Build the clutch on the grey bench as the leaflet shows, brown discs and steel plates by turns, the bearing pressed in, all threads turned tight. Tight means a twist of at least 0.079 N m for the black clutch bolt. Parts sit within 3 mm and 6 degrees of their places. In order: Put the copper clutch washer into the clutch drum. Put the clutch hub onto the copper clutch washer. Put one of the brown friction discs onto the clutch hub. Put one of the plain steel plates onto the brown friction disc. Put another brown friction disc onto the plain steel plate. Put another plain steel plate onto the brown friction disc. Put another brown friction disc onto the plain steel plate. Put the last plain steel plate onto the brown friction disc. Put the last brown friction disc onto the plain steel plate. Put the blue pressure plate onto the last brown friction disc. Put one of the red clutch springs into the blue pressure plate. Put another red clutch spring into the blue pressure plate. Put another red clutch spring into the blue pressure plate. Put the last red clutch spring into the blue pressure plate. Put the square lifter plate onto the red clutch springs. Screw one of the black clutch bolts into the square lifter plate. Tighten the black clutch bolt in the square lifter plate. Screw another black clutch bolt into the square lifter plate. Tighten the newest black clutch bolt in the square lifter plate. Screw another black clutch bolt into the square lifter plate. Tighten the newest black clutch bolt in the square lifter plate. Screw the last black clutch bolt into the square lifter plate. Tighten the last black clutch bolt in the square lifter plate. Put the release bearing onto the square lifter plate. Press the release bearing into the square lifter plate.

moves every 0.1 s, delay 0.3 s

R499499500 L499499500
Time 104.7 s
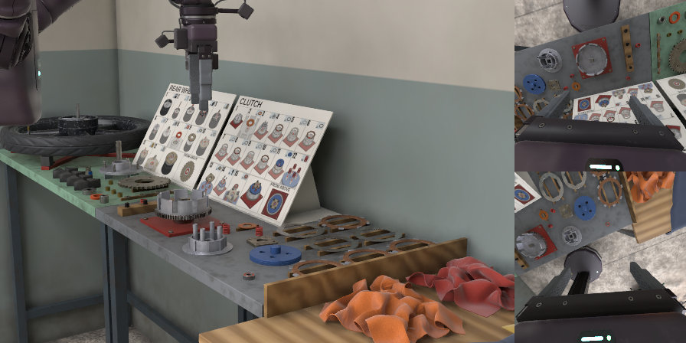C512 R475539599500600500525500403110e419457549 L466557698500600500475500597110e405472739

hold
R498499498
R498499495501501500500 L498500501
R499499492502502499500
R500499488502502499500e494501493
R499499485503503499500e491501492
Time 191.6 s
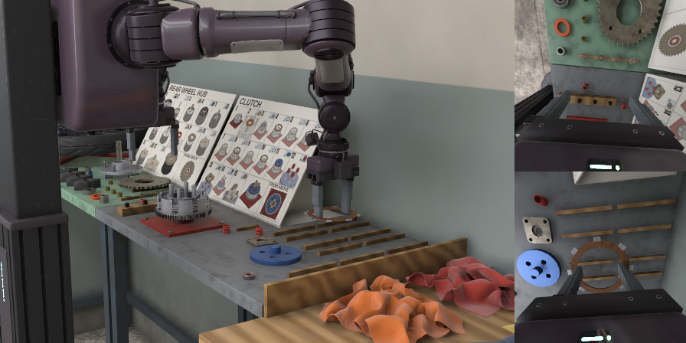C512 R540610651501600500584500555066e532508584 L432596738500600500583500556110e361510748

R453491518
R452490519
R452490518
R453490518e490489537
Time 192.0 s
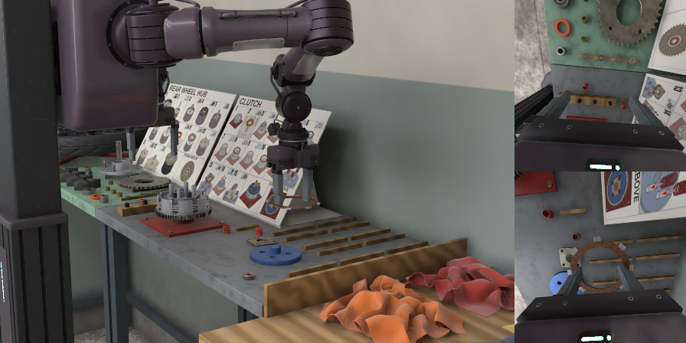C512 R518605659500600500584500555066e532507593 L432595738500600500583500556110e362509748

R452490518e486479541
R452490518e484482539
R452491518e481490539
R452492518e479496538
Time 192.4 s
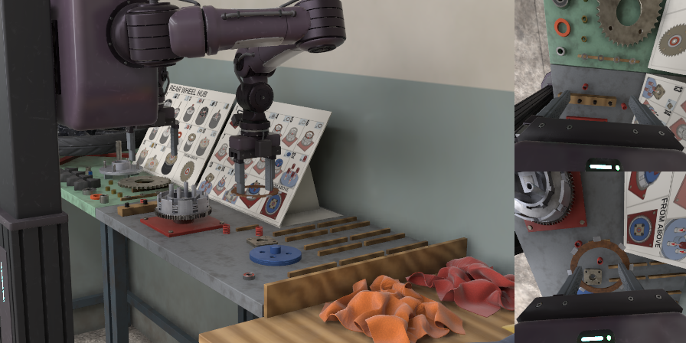C512 R497601668500600500584500555066e529505608 L432596738500600500583500556110e362510748

R453494519e474492539
R455498518e472494537
R459502516e474502532
R470509511
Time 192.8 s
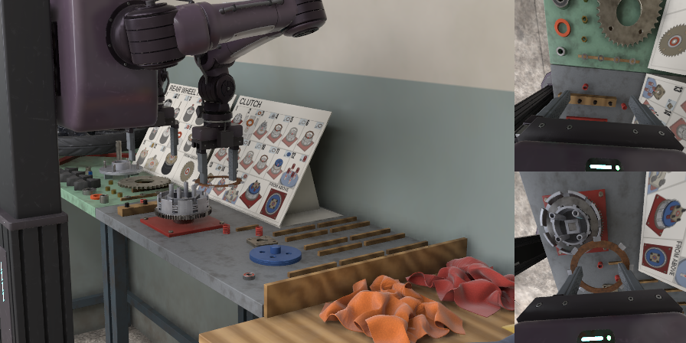C512 R476597677500600500584500555066e520499626 L432596739500600500583500556110e362510748

R481514506
R492516502
R498515500
R500508499
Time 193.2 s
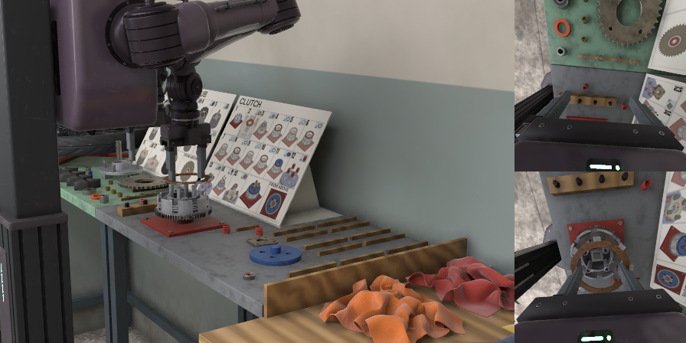C512 R458599685500600500584500555066e509500640 L432596739500600500583500556110e362509748

hold
hold
R500500499
R500502499
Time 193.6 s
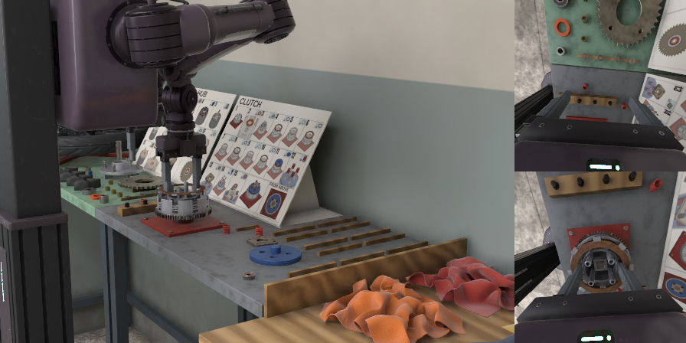C512 R456605686500600500584500555066e507504643 L432596738500600500583500556110e362509748

R501504498
R501504498
R500504499
R499503499
